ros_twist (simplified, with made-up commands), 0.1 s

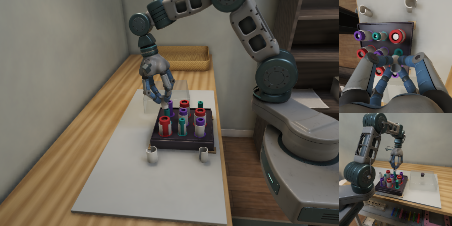R 501 -199 163, -23 11 -97, 68 -69 -24, 23, tips 0 -21 157, 21 0 157, 0 21 157, -21 0 158. Base. Camera 370 536 552, 12 -84 -52, -99 -12 -4

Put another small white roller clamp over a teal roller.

twist: {linear: {x: -0.024, y: 0.014, z: -0.013}, angular: {x: 0.00, y: 0.00, z: 0.00}}
gripper: {position: 0.008}
thumb: {thumb_x: 0.000, thumb_y: 0.000, thumb_z: 0.000}
index: {index_x: 0.000, index_y: 0.000, index_z: 0.000}
middle: {middle_x: 0.000, middle_y: 0.000, middle_z: 0.000}
ring: {ring_x: 0.000, ring_y: 0.000, ring_z: 0.000}
cmd_vel: {linear: {x: 0.000, y: 0.000}, angular: {z: 0.00}}
